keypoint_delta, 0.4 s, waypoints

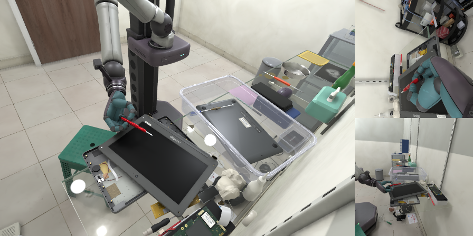R -87 422 390, 77 -6 -63, -53 50 -69, 0, tips 18 34 106, 19 55 108, 7 44 66, -10 42 58, -21 41 53. Camera 503, 8 70 71, 99 -12 0

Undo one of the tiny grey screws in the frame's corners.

R500397500499503496503498502t500503499i501496498m500500500r500500500l500500500
